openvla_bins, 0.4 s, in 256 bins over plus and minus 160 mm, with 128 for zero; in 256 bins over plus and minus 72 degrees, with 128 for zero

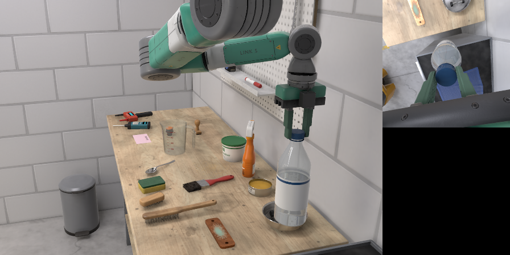R 262 12 1012, 1 94 35, 97 -9 22, 36. Base. Camera 783, -1 -94 -35

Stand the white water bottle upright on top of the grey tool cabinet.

128 128 128 128 128 128 62 72 127 128
